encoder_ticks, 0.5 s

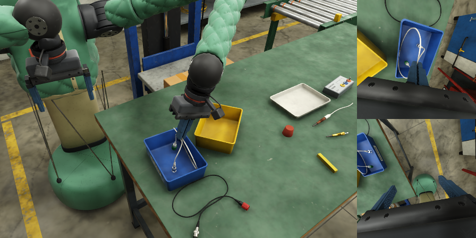R joints 110 27 -86 109 -69 96 -97, 640 32 260, 0 0 -100, 0 -100 0, 110. L joints -49 125 46 108 124 -63 40, 741 307 120, 2 -32 -95, 5 -94 32, 2. Torso joints 533. Camera 1246 75 680, -68 30 -67, 40 92 0
3303,2361,1065,3288,1263,3141,946,110,1493,3474,2573,3272,3457,1333,2500,2,533

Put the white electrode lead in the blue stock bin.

3303,2360,1064,3287,1262,3141,946,110,1472,3545,2544,3285,3410,1371,2563,0,533
